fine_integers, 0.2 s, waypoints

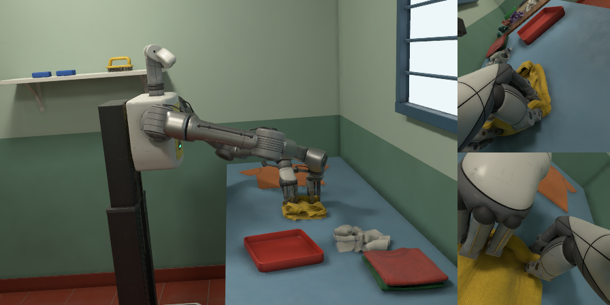R 671 61 825, -1 -5 -100, 11 99 -5, 4, tips 17 40 135, 25 60 137, 6 60 136, -12 53 132. L 565 64 826, 2 -8 -100, -14 99 -8, 5, tips 17 -42 133, 24 -63 134, 6 -64 134, -12 -61 132. Base. Camera 336 -1795 1482, -1 98 -22, 100 -1 -7
67138,6147,82531,-1804,-31303,853,410,1669,3961,13472,2509,5955,13664,643,6027,13606,-1158,5284,13197,56480,6442,82554,-2267,31207,-1243,513,1729,-4206,13252,2406,-6325,13432,641,-6354,13415,-1176,-6119,13165,0,0,0

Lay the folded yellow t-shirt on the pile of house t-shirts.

67425,3526,86425,-1824,-31360,864,0,1866,5830,12799,2246,4592,13141,602,5317,13282,-1143,5124,13097,56401,3845,86602,-2210,31241,-1330,0,1812,-5311,12867,2314,-5586,13162,631,-6073,13306,-1173,-6027,13139,6,-14,-6
